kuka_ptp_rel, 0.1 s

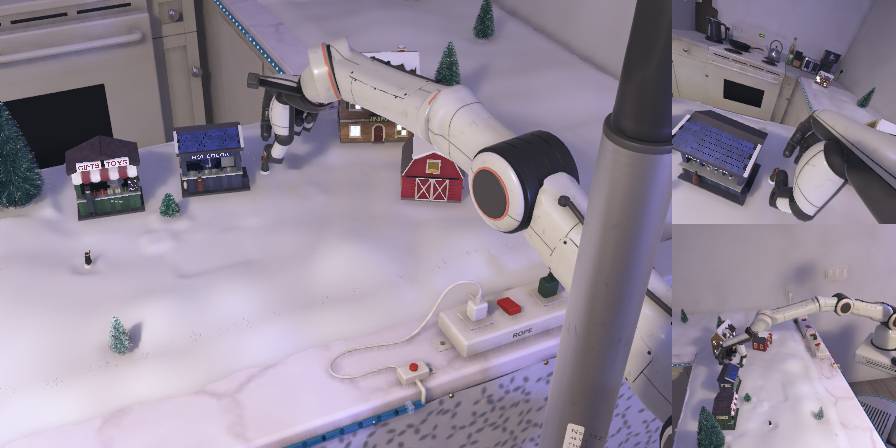R joints -52 63 36 -14 39 19, 610 757 46, -5 32 -95, 86 50 13, 12, tips 24 43 154, 25 91 157, 9 62 105, -14 57 94, -30 55 84. Torso joints 522. Camera -581 173 824, 76 29 -58, 36 -93 0

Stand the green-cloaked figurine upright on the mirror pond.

PTP_REL {A1 -0.11, A2 0.63, A3 0.01, A4 -0.03, A5 -0.73, A6 0.50}
